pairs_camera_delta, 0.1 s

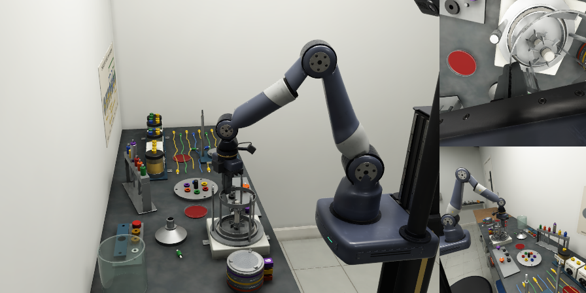R 24 144 1423, 0 92 39, 58 32 -75, 1. Base. Camera 1713, 0 -92 -39

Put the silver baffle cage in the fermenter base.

position x=-1 y=+2 z=+2 rotation rx=-0.2 ry=+0.1 rz=-0.1 grip=-1 | base forward=+0 left=+0 turn_left=+0.0
